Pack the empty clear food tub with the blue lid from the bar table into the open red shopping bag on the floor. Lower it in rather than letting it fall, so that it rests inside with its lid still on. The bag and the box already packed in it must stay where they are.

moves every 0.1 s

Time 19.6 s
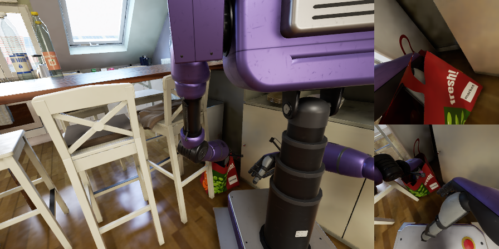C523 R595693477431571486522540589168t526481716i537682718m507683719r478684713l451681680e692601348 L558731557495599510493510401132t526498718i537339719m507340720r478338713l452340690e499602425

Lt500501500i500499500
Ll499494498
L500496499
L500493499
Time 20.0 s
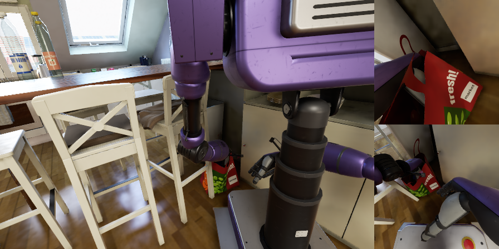C523 R595693477431571486522540589168t526481716i537682718m507683719r478684713l451681680e692601348 L558731557495599510493510401135t526499718i537338719m507338719r478337713l452336688e499602425

L500488500
L500485500
L500480499
L500476499
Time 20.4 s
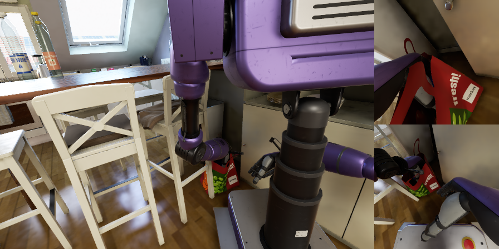C523 R595693477431570486522540589168t526481716i537682718m507683719r478684713l451681680e692601348 L558724557495599511493510401135t526499718i537338719m507338719r478337713l451334688e496603422

L500471501
L500468501e489498505
L500464500e487497506
L501461499e488497506
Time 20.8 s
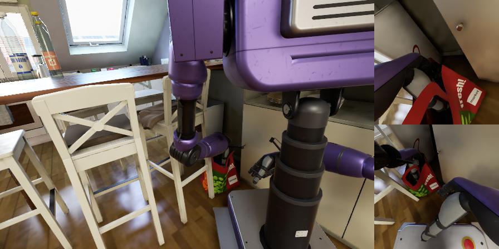C523 R595693477430570486522540589168t526481716i537682718m507683719r478684713l451681680e692601348 L558712557495599511493511401135t526499718i537338719m507338719r478336712l451334688e489603420

L501457500e489496506
L501454500e490496508
L500454501e491496510
L501457501e494496511
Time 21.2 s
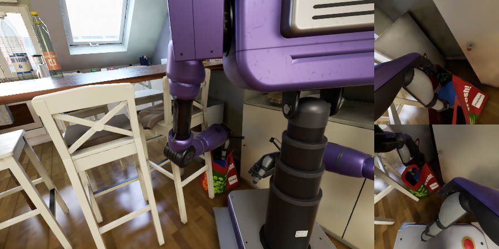C523 R595693477430570486522540589168t526481716i537682718m507683719r478684713l451681680e692601349 L558693557495599512493512401135t526499718i537338719m507338719r478336712l451334688e483602418

L501464501e497496512
L500471501499500501500e498497512
L500480500e500497512
L501487500e502498510
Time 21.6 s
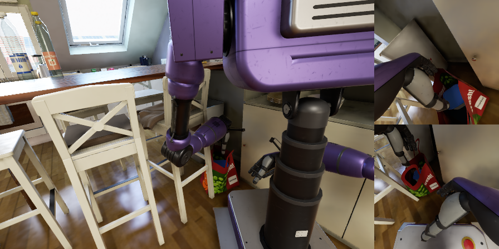C523 R595693477431571486522540589168t526481716i537682718m507683719r478684713l451681680e692601348 L558678557495599512493511401135t526499718i537338719m507338719r478336712l452334688e480601419

L501492501e503498509
L500497500e503499509
Le503499507
hold
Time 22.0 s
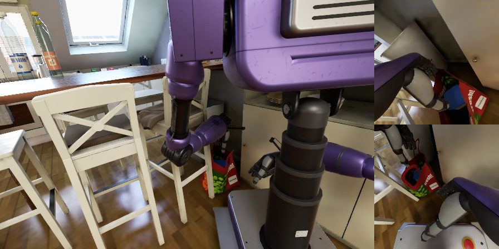C523 R595693477431571486522540589168t526481716i537682718m507683719r478684713l451681680e692601348 L558676557494599511493510401135t526499718i537338719m507338719r478336712l452334688e480601420

hold
hold
hold
hold
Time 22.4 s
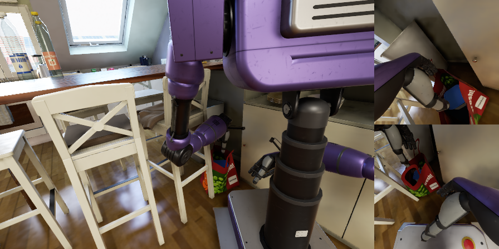C523 R595693477431571486522540589168t526481716i537682718m507683719r478684713l451681680e692601348 L558676557494599511493510401135t526499718i537338719m507338719r478336712l452334688e480601420

hold
hold
hold
hold
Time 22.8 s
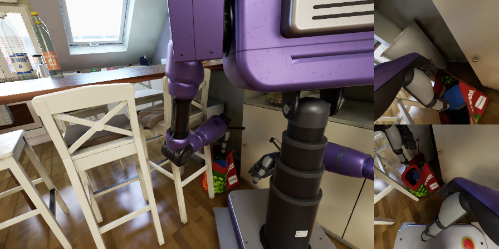C523 R595693477431571486522540589168t526481716i537682718m507683719r478684713l451681680e692601348 L558676557494599511493510401135t526499718i537338719m507338719r478336712l452334688e480601420

done
